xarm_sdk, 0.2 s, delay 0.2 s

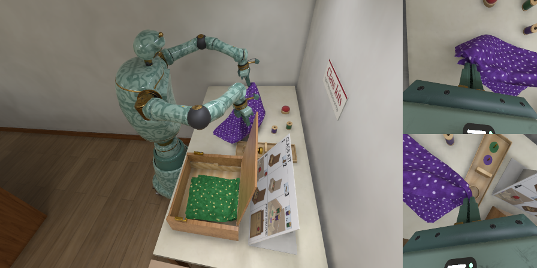R 546 -226 197, 26 -6 -96, 39 -91 16, 3. L 636 154 195, 25 -7 -96, -30 -95 0, 3. Base. Camera 362 -1029 959, -6 71 -70, 99 -5 -14
right.set_servo_cartesian([546.4, -226.4, 196.6, 170.4, -11.9, 25.3])
right.set_gripper_position(21)
left.set_servo_cartesian([635.5, 153.6, 195.0, -179.7, -15.2, -17.7])
left.set_gripper_position(21)
base.move(0.0, 0.0, 0.0)

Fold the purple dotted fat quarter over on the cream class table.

right.set_gripper_position(37)
left.set_servo_cartesian([635.4, 153.6, 195.0, -179.7, -15.2, -17.6])
left.set_gripper_position(36)
base.move(-0.1, 0.0, 0.0)
